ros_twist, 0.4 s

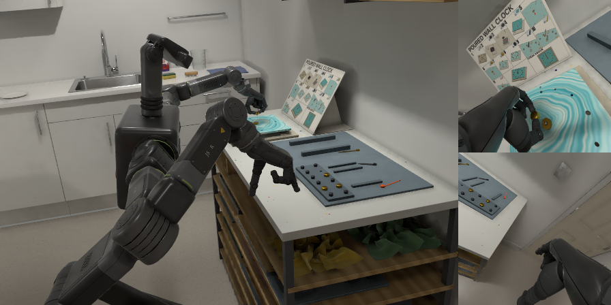R 339 -337 186, 0 1 -100, 100 0 0, 65, tips 15 -9 124, 15 99 126, 7 44 74, -10 40 66, -21 39 60. L 435 657 82, 0 -1 -100, -93 -37 0, 6, tips 17 -32 106, 18 -61 108, 6 -45 63, -10 -43 56, -22 -42 51. Base. Camera 181 -1267 645, 5 93 -36, 99 -9 -7

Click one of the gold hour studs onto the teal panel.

right_twist: {linear: {x: 0.000, y: 0.001, z: 0.000}, angular: {x: 0.00, y: 0.00, z: 0.00}}
right_gripper: {position: 0.065}
right_thumb: {thumb_x: 0.000, thumb_y: 0.000, thumb_z: 0.000}
right_index: {index_x: 0.000, index_y: 0.000, index_z: 0.000}
right_middle: {middle_x: 0.000, middle_y: 0.000, middle_z: 0.000}
right_ring: {ring_x: 0.000, ring_y: 0.000, ring_z: 0.000}
right_little: {little_x: 0.000, little_y: 0.000, little_z: 0.000}
left_twist: {linear: {x: -0.047, y: 0.187, z: -0.040}, angular: {x: 0.00, y: 0.01, z: 0.31}}
left_gripper: {position: 0.000}
left_thumb: {thumb_x: 0.000, thumb_y: 0.000, thumb_z: 0.000}
left_index: {index_x: 0.000, index_y: 0.000, index_z: 0.000}
left_middle: {middle_x: 0.000, middle_y: 0.000, middle_z: 0.000}
left_ring: {ring_x: 0.000, ring_y: 0.000, ring_z: 0.000}
left_little: {little_x: 0.000, little_y: 0.000, little_z: 0.000}
cmd_vel: {linear: {x: 0.000, y: 0.000}, angular: {z: 0.000}}
